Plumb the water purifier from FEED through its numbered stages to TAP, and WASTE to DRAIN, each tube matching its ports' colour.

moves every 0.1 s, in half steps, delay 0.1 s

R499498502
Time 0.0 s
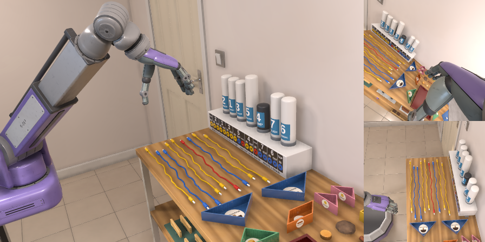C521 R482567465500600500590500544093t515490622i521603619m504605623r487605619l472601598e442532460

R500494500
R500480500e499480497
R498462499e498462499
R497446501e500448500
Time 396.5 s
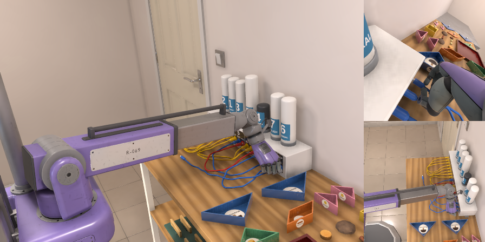C521 R567682545510597521541515410000t517537604i519558604m506536587r491531578l482532570e528625542

Rt504522483i506477481m500498496l501499496
R504498500t504526479i506476478m500498496r501499496l502499496
R511498504500504500500t505527478m500498496r501499496l502500496
R518498509500506500500m500498496r500499496l502500496
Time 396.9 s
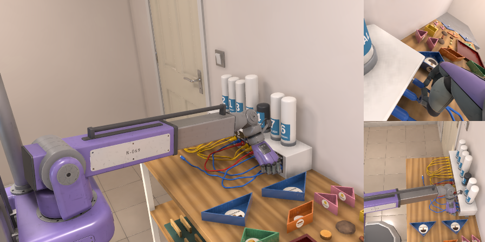C521 R567682544509597521541515410000t516538604i520554602m506534583r492530575l483531566e528625542

R522500515500510500500t506527477i506478479m500499496r500499496l501499496
R523500517503510499500m500499496r500499496l500499496
R520500516503512499500i506477478m500499496r500499496l500499496
R521502517501510498500t507525476i506477477m500499496r500499496
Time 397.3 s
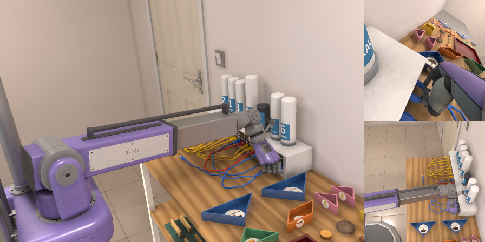C521 R569682545511597521535516408000t514540605i519555603m506533578r492529571l484530561e531626544

Rm500499496r500499496l500500498
R520502516500500500500m500499496r500500496l500501499
hold
R517500517m500500497r500500497l500501499
R518502515
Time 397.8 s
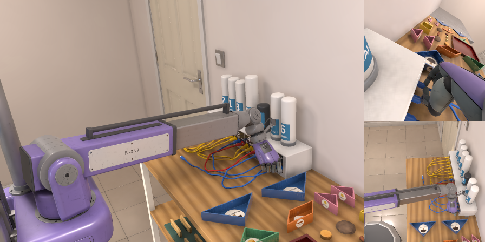C521 R569682545512597520530516406000t513541604i519556603m507532572r492528565l483531557e532626546

R515500512500494500500t508523480i506477479m500501499r500500498l500500501
R507498505500488500500t506512489i503486490m500502505r500500503l500500502
R502498501500486500500t504498498i500501499m500501507r500501506l500500507
R498498499t504490500i499509502m500503512r499503512l499501512
R494496498t504489501i498510503m500503507
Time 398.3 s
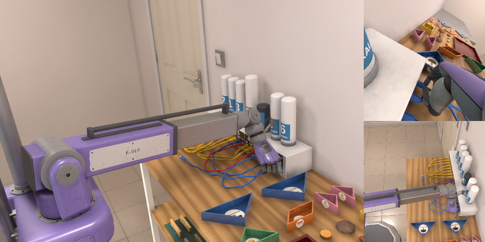C521 R569682545511597521535516408000t514540604i519556603m507533575r492528568l483531559e530626544

R486496492502496494500t503490502i498510503m500502506l500501507
R476494489504494489500i499504501m500501503r500501502l500501503
R470490484506494485500t501497500i500500499m499501503l500501502
R473488486505496487500t499501499i500498499m499501503
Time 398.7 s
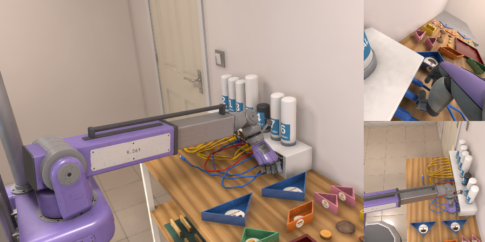C521 R566681544515596523539516409007t518529605i518567605m507535584r491531578l482532569e523625540

Rt499502499i500498500
hold
R499498497
hold
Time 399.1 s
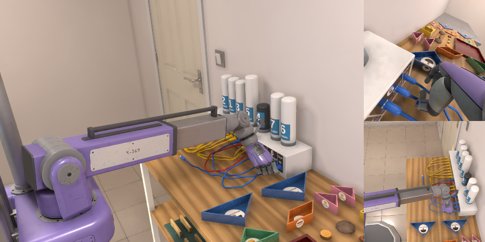C521 R564680543519595525541515410005t517530604i518565605m506536587r491532578l482532570e520625539

R499496497
hold
R497494497t500499500i500501500
R491490495
R481482493500498500500
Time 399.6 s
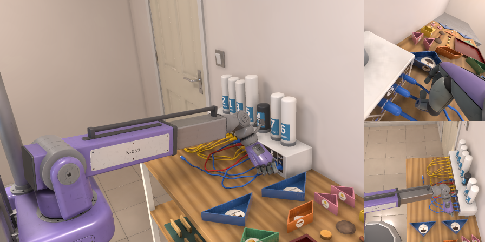C521 R563680543519595525541515410005t517530604i518565605m506536587r491532578l482532570e520625539

R467472496500492500500
R448470506500482500500
R431472523500470500500
R419480540500458500500
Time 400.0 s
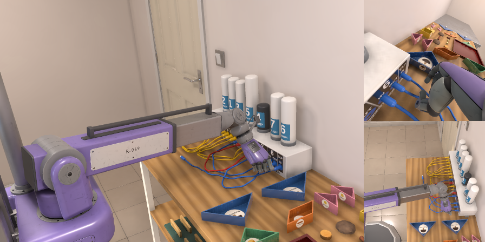C521 R558676543518595526546515412007t517529604i518566605m506536587r491532578l482532570e514621537

R409488555498446499500
R403496564499440497500
R402498568501438498500
R404498568500438500500
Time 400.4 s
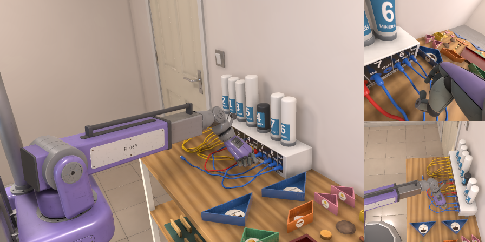C521 R541674553509595529571514431007t517529604i518566605m506536587r491532578l482532570e496619538

R405498569500438500500
R405500569501438498500
R403500570501436498500
R403500570501436498500
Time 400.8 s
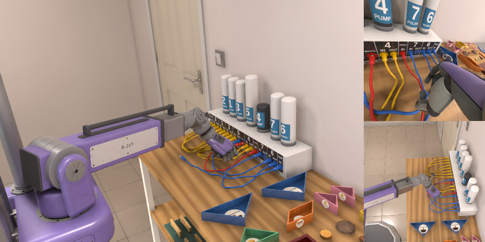C521 R520674568497595530595512470007t517529604i518566605m506536587r491532578l482532570e477619539

R403500570502436501500
R405504569502438501500
R405512569502438501500
R408520568503440499500
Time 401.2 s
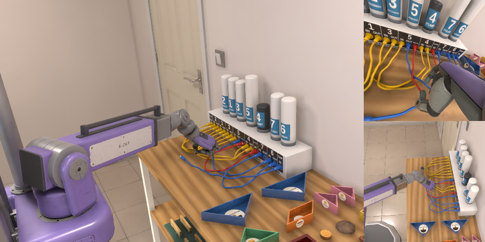C521 R504674580487596526599511506007t517529604i518566605m506536587r491532578l482532570e468620541

R417526561503446499500
R435524548502456501500
R455520534502468501500
R475512521502482501500
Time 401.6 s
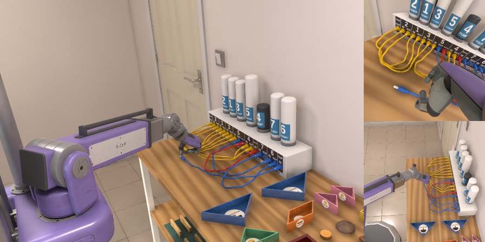C521 R487679592480596521591510540007t517529604i518566605m506536587r491532578l482532570e461624545

R488506508
hold
hold
hold
hold
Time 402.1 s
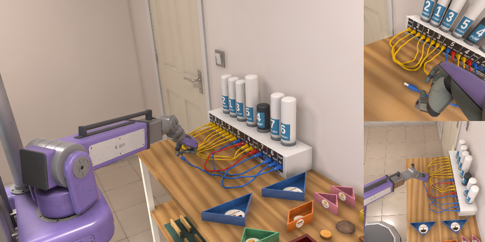C521 R484680595478596520588510547007t517529604i518566605m506536587r491532578l482532570e460625547

R497504503
R493510506
R491520514500498500500
R489526517
R490530515
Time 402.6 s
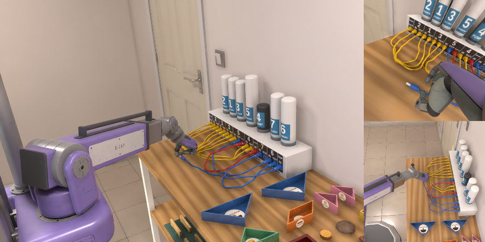C521 R483683596478596520587510548007t517529604i518566605m506536587r491532578l482532570e459627548

R492528510
R497524503
R498520499
R499514497
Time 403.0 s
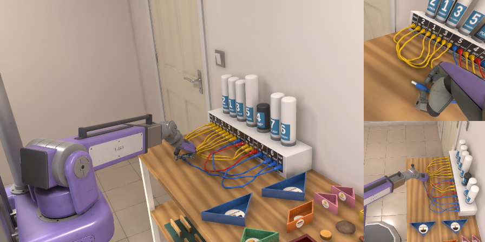C521 R481688599478596519587510548007t517529604i518566605m506536587r491532578l482532570e459632551

R499508497
R501504498
Rt500502500i500498500
Rt500505500i500496500
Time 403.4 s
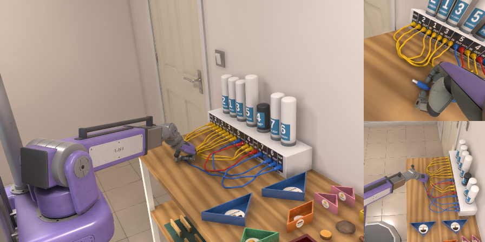C521 R481690599478596520587510548006t517529604i518565604m506536587r491532578l482532570e459633551

Ri500496500
Rt500504500i500496500
Ri501496500
Ri501496500
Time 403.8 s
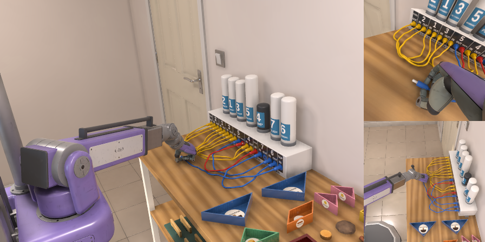C521 R481691599478596519587510548000t517534604i519561604m506536587r491532578l482532570e459634551

Rt501507495i502491495m500499498r500499498l501500499
Rt502518488i503483488m501498496r500499496l501499496
Rt503522484i504481484m501498496l502499496
Rt503518489i503485489m501498496r500499496l502499496
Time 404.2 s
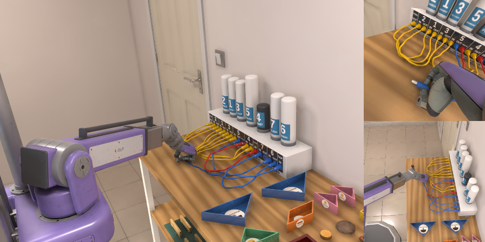C521 R481691599478596519587510548000t518535603i520557603m506535584r492531576l482532568e459634551

Rt502516491i502487492m500498496r500499496l502500496
Rt502514493i502490495m500498496r500499496l501499496
Rt501513492i502489494m500499496r500499496l501499496
Rt502515490i503487492m500499496r500499496l500499496
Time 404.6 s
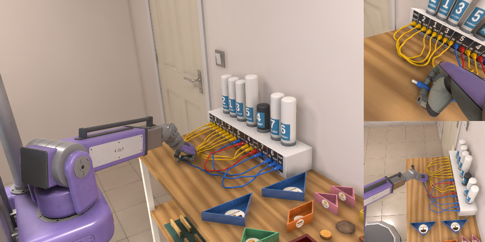C521 R481691598478596519587510548000t518536605i519558603m507533580r492530572l484531563e459634551

R501496498t502519487i504483489m500499496r500499496
R501492498t502518487m500499496r500499496l500500497
R501482498t502516490i503486491m500499496r500499496
R499470497t502513492i503488493m500500496r500500496l501501498
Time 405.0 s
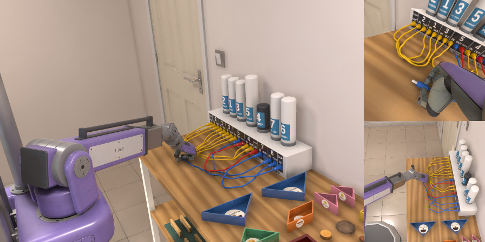C521 R481690599478596519587510548000t518536604i519558603m507532575r492529568l483530558e459633551

R502456494500504500500t502513491r500500496
R509444486500508500500m500501498
R526442471500518500500
R541444454499532502500i503488492m500501498l500500501
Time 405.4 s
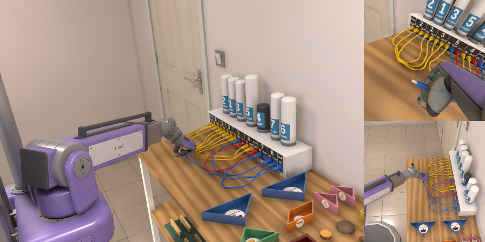C521 R482682597479596520589510545000t518536604i519558604m507532571r492528565l484531556e459625549

R553456439499542502500t501515490i503487491
R560464433500546500500t502517488i504484489
R555476440500540500500t502520486i504482487
R540484457500530500500t503522483i505480484
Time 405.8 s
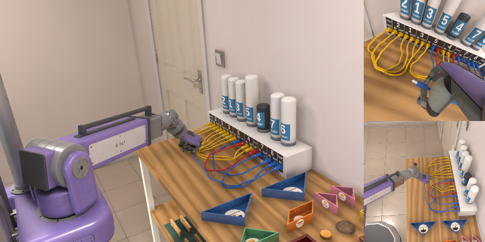C521 R492674586484595525597511520000t518536604i519558604m507533570r492528565l483531556e462619542

R524492475500520500500t504525481i506478482
Ri505479482r500501498
Rt503520485i504482486m500499499r500500497l500500499
Rt502516488i503486490m500499498l500500498
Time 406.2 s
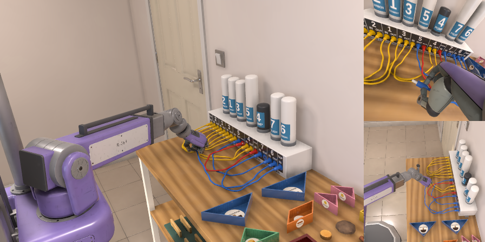C521 R497672582487595527599511509000t518536605i519557603m507533570r492529564l483531556e463618541

Rt501513491i502489493m500499499l500500499
R500498496l501500501 B500501500
Ri502488492m500501501 B504509500
B510522500
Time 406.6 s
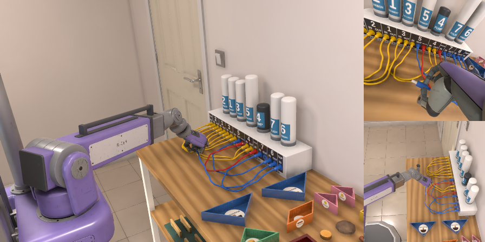C521 R497672582487595527599511509000t517536604i521558604m507532569r492528563l483531555e463618542

B517536499
B520545499
B521546499
B518540500
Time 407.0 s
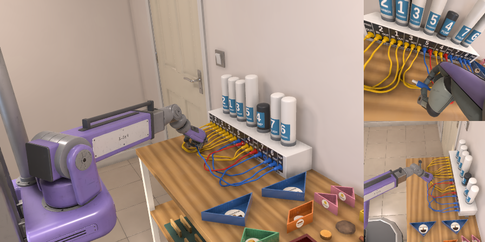C521 R496672599487595527599511509000t517536604i519558604m507533570r492528563l483531555e463618561

B513527500
B506512500
hold
hold
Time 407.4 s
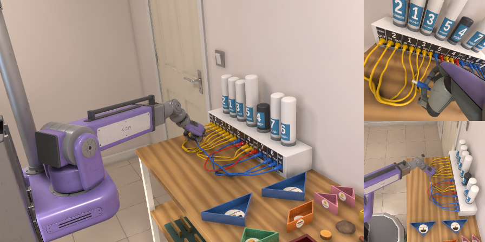C521 R496673609487595527599511509000t517536604i519558604m507533570r492528563l483531555e463618568

hold
hold
hold
hold
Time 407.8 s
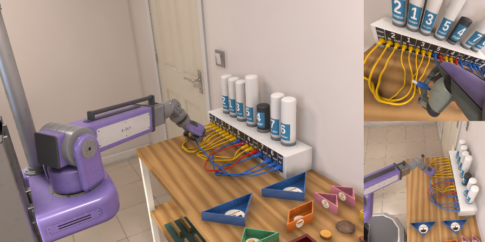C521 R496672609487595527599511509000t517536604i519558604m507533570r492528563l483531555e463618568

R501498496
R508498490500506500500
R517498479500514500500
R532498461500526500500
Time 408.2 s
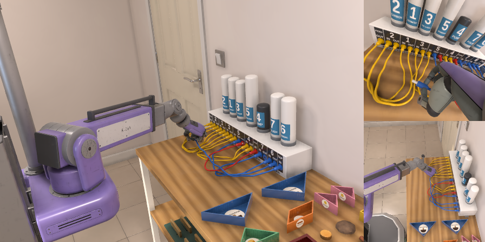C521 R498672607488595527599511505000t517536604i519558604m507533570r492528563l483531555e463618568

R546498445500538500500
R564500428500550500500
R573500419499556502500t503516489i503485490r499501500l500500502
R578500412499560502500t504518487i504483488
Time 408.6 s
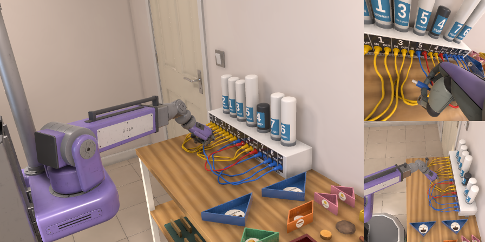C521 R507673597494595530597512481000t517536604i519558604m507533570r492528563l483531555e467618565

R581498411500562500500t504521485i505481486
R581498411498564499500t504523482i505479483r500500499l501500501
R580500413498564499500t504525480i506477481
R580502413498564499500t504526478i506477479
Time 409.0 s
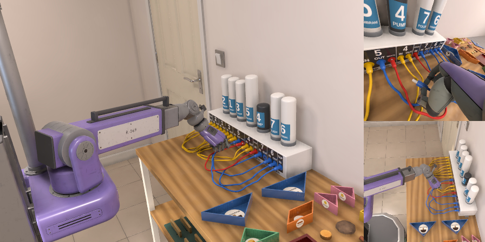C521 R523673581506595530582513444000t518536604i519558603m507533570r492529564l483531556e477618560

R581504415500562500500i506477480
R580508423500556500500
R577514437500550500500
R571522459500538500500
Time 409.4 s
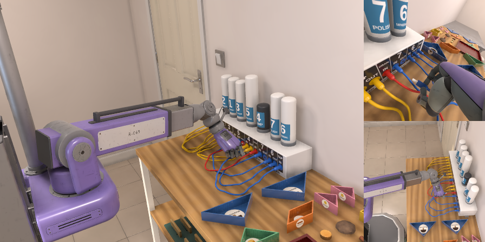C521 R540674565517595526551513415000t519537605i519557603m507533570r492529564l483531556e495620557

R563526481500524500500
R553528501498512499500t502523481i505480484
R543526510t502519485i504484488m500499498r500500497l500500499
R530520511t501515489i503487492l500500498
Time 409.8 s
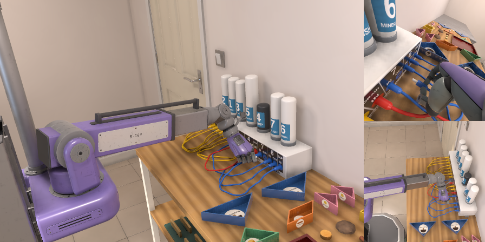C521 R551680563520595523541513410000t519537605i519557603m507532569r492529564l483531556e507625560

R519512507t500513490i502489493m500499499r500500498l500500499
Rm500500501l501500501
R503500499
Ri500487491m500501501r499500500l501500502
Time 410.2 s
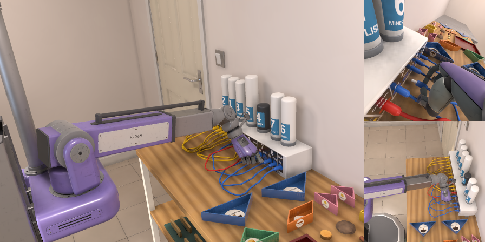C521 R553682564520595523541513410000t518537605i523558604m507532569r492529562l483531555e509626561

hold
hold
Rt502513491i503488492
R503498499499498502500
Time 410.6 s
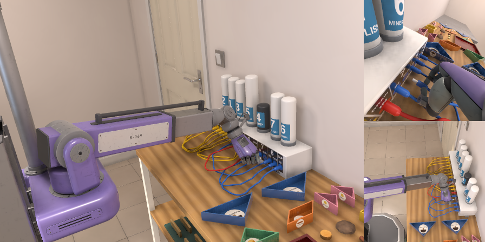C521 R553682564520595523541513410000t518537604i519558604m507532569r492528563l483531556e509626561

R508502501498496506500
R516504504496496509500
R518502504496496511500
R518496504496496509500
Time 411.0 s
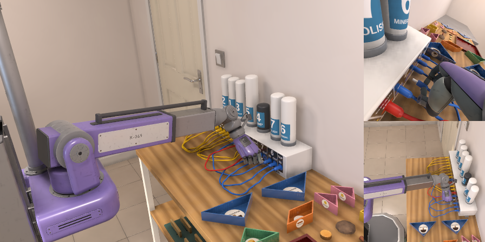C521 R556683565515597521543513411000t518537604i519558604m507532569r492528563l483531556e514627563

R514496503t501513492i503486491
R512496502
R510498502
R510498502
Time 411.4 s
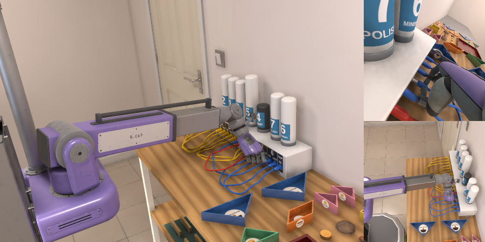C521 R558682566512597520544513411000t518536604i519558604m507532569r492528563l483531556e517626564

hold
Rt501516490i503485489
Rt502518488i504482487
Rt503521485i505480484
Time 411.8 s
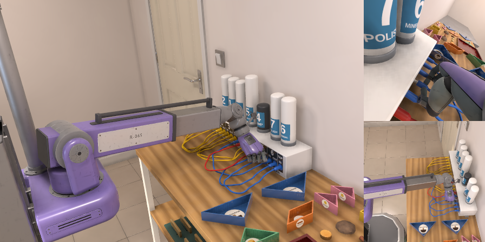C521 R559682566513597520543513411000t518537604i519558604m507532569r492528563l483531556e517626564

Rt503524482i505478481
R504498501t504527479i506476478
R507498503t504527478
R511498504
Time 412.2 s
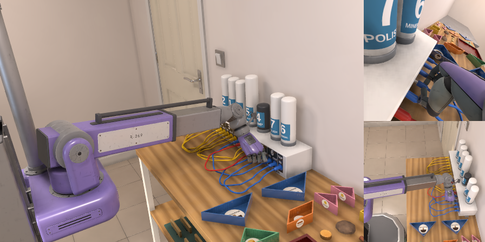C521 R559682567512597520543513411000t517537604i519557603m507532569r492528563l483531556e518626564

R513498505500502500500
hold
hold
hold
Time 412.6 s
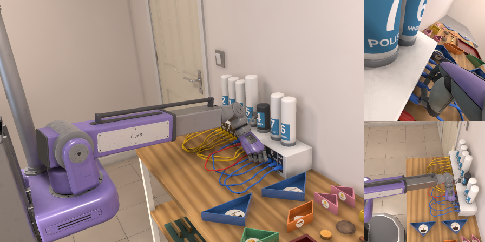C521 R560682567513597520542513410000t517537605i519557603m507532569r492528563l483531556e519626565

Rt503519486i504483487
Rt501505497i501495497r500500499l500500501
Rt500499500i500501500r500500499l500500499
Rr499500500l501500500
R506502500t500499499r499500500l501500500
Rt501499499i500501500r500500501
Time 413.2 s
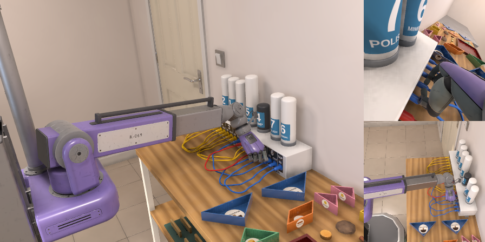C521 R560682567513597520542513410000t516536605i519559603m507532570r492528563l483531555e519626565

Rt501496501i499504501r501500500
Rt502493501i499507502m500501507r500500503l500501504
Rt502493501i498508502m500501506r500501509l500500505
Rt503493501i499509503m499502512l500500508
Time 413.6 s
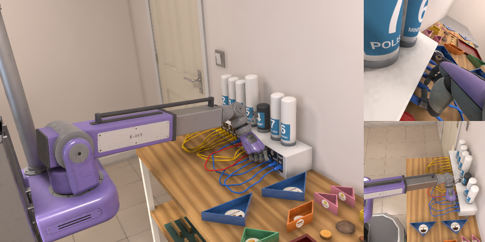C521 R560681567513597520543513410000t515533604i519560603m507533573r492528565l483531557e519625565

Rt504494500i499508503m499502507l500501510
Ri499508503m499503506r499502506l500501509
R498508499499502502500m500501503r500501503l500500503
R488508493499502504500t503497500i499506503m500501503r500501503l500501502
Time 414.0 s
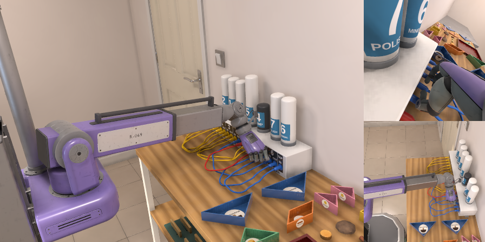C521 R560681567513597520543513411006t517529602i518564604m506535582r492530575l482532567e519625565

R480508490498502506500t501499502i499501502m500501505r500501502l500501503
R482506491t499503502i500497501
hold
Rt499505500i501495499
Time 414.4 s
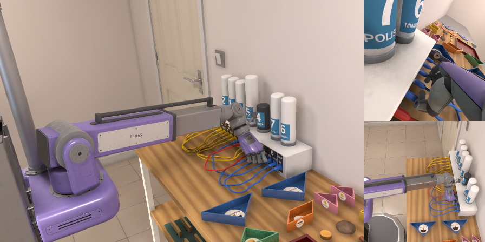C521 R558682566511598519542513410006t519529604i518565605m506536586r492531578l482532570e518626565

Rt499504500i501495499
Rt499504500i500495499
Ri500495499
Rt500503500i501495499
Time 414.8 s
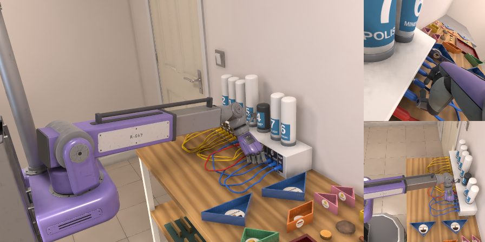C521 R557682566511598519542513410000t518533605i519559604m506536587r492531579l482532570e518626565

Rt500503499i501495498
Rt500504499i500500499
Rt500502498i500497498
Rt502513492i503487491m500499497r500499497l500500498
